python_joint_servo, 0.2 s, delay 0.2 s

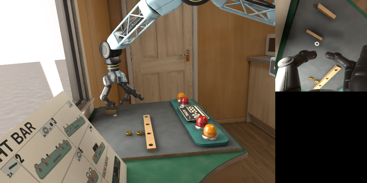R joints -23 65 -46 73 48 62 109, 880 -28 74, -1 0 -100, -75 -66 0, 24, tips 0 -25 158, 30 125 157, 0 22 160, -30 124 157. Torso joints 592. Base. Camera 550 847 381, 24 -94 -26, -97 -22 -9
arm.servo_j([-0.393, 1.136, -0.806, 1.279, 0.842, 1.077, 1.904])
arm.gripper.move(0.024)
arm.move_thumb(0.000, -0.025, 0.158)
arm.move_index(0.030, 0.125, 0.157)
arm.move_middle(0.000, 0.022, 0.160)
arm.move_ring(-0.030, 0.124, 0.157)
torso.move(0.592)
base.move(0.000, 0.000, 0.000)

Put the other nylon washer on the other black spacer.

arm.servo_j([-0.380, 1.174, -0.817, 1.214, 0.867, 1.095, 1.959])
arm.move_thumb(0.000, -0.024, 0.158)
arm.move_ring(-0.030, 0.124, 0.158)
